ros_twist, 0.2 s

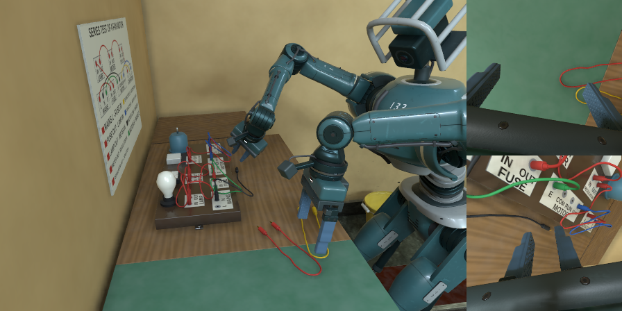R 528 -173 129, 29 -59 -75, 63 -48 62, 28. L 443 358 174, 19 0 -98, 0 -100 0, 110. Base. Camera 641 956 595, -8 -92 -38, -99 10 -5

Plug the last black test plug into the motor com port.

right_twist: {linear: {x: -0.008, y: -0.085, z: -0.008}, angular: {x: -0.27, y: 0.54, z: 0.34}}
right_gripper: {position: 0.028}
left_twist: {linear: {x: 0.000, y: 0.000, z: 0.000}, angular: {x: 0.00, y: 0.00, z: 0.00}}
left_gripper: {position: 0.110}
cmd_vel: {linear: {x: 0.000, y: 0.000}, angular: {z: 0.00}}
